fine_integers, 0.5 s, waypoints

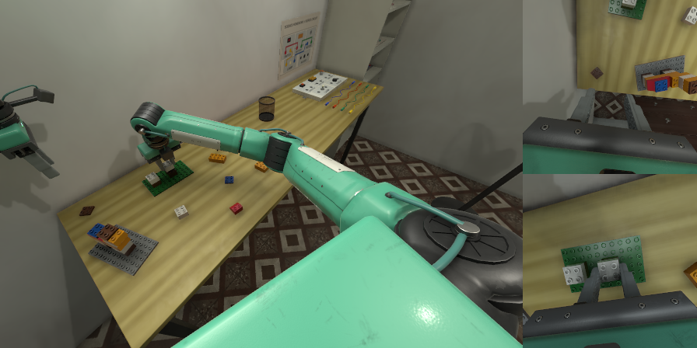R 723 -5 63, 24 7 -97, 27 -96 0, 31. L 675 234 213, 0 0 -100, -96 -27 0, 48. Base. Camera 125 -40 549, 58 -35 -73, -51 -86 0
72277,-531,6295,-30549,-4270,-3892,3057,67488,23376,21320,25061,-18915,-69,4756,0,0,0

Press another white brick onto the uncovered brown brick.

72215,-647,5037,-30550,-4271,-3891,2097,67480,23380,21311,25064,-18918,-74,4756,2,2,3
